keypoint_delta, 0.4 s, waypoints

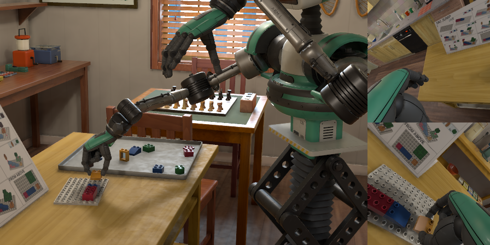R -261 594 1587, 0 100 2, -100 0 6, 14, tips 16 27 124, 16 68 125, 7 45 63, -10 42 56, -22 42 51. L 23 197 1166, 0 100 0, 96 0 28, 96, tips 15 12 123, 21 -106 124, 4 -106 125, -13 -107 122, -28 -104 102. Base. Camera 637, 0 26 97, 100 -2 0

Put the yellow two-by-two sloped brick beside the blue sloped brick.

R503512500484500504512499501t502521493i503479493m500500500r500500500l501499501 L500500500 B500500500
